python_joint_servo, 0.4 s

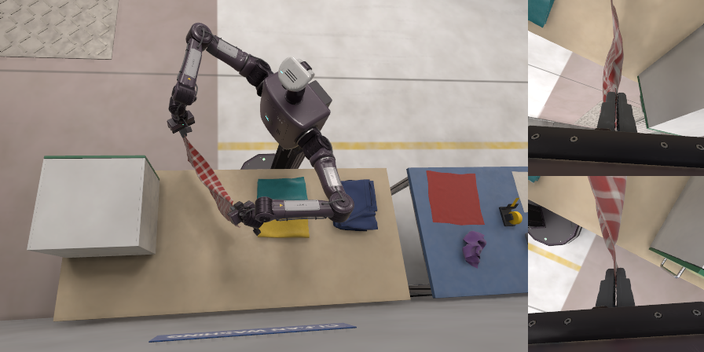R joints 128 46 -115 102 -79 26 55, 500 -207 1291, 8 12 -99, 100 1 8, 2. L joints 131 62 -124 103 -62 39 -132, 498 219 1291, 7 -52 -85, 100 0 8, 2. Torso joints 934. Base. Camera 702 486 2686, -27 -21 -94, -82 57 10
right.servo_j([2.234, 0.798, -2.004, 1.789, -1.384, 0.453, 0.952])
right.gripper.move(0.002)
left.servo_j([2.294, 1.084, -2.162, 1.802, -1.081, 0.681, -2.305])
left.gripper.move(0.002)
torso.move(0.934)
base.move(0.000, 0.000, 0.000)

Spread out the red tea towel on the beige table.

right.servo_j([2.233, 0.797, -2.005, 1.786, -1.384, 0.453, 0.950])
right.gripper.move(0.003)
left.servo_j([2.293, 1.082, -2.162, 1.800, -1.080, 0.682, -2.305])
left.gripper.move(0.000)
base.move(0.000, 0.000, 0.001)
